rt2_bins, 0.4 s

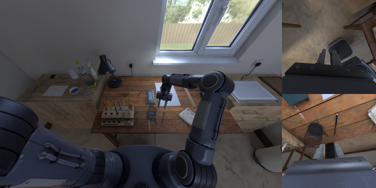R 453 -164 140, -46 12 -88, -24 -97 -1, 37. L 26 474 284, 0 0 -100, 77 -64 0, 23. Base. Head 0 50. Camera 49 0 781, 64 0 -77, 0 -100 0

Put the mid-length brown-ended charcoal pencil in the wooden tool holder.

0 138 99 81 139 174 119 170 128 128 128 128 128 128 202 128 128 128 128 128
